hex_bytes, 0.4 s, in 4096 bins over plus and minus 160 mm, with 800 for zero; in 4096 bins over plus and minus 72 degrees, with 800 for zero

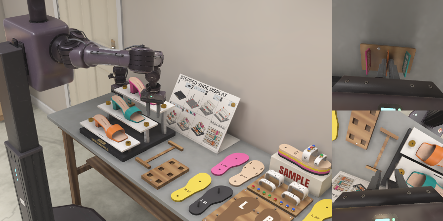R -55 888 1603, 0 100 0, -96 0 27, 36. L -266 1070 2092, 0 100 0, 73 0 69, 7. Base. Camera 1106, 0 48 88, 100 -1 0

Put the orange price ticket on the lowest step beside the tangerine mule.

800800800800800800AD37FD7F6804803802800FFF800800800
